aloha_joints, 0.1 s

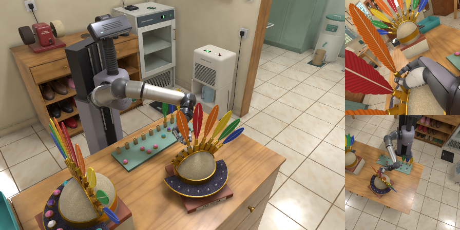R joints 130 20 35 66 73 92 18, 640 -334 216, 76 -60 -26, -65 -71 -27, 2, tips 13 30 104, 13 51 105, 6 38 53, -8 36 46. Torso joints 530. Base. Camera 892 -985 839, -35 73 -58, 90 43 -1
[2.268, 0.357, 0.611, 1.150, 1.273, 1.610, 0.311, 0.02, 0.013, 0.030, 0.104, 0.013, 0.051, 0.105, 0.006, 0.038, 0.053, -0.008, 0.036, 0.046, 0.530, 0.000, 0.000, 0.000]

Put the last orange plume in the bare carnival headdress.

[2.244, 0.353, 0.609, 1.155, 1.269, 1.604, 0.339, 0.00, 0.014, 0.042, 0.101, 0.015, 0.041, 0.102, 0.006, 0.038, 0.052, -0.008, 0.036, 0.046, 0.530, 0.000, 0.000, 0.000]
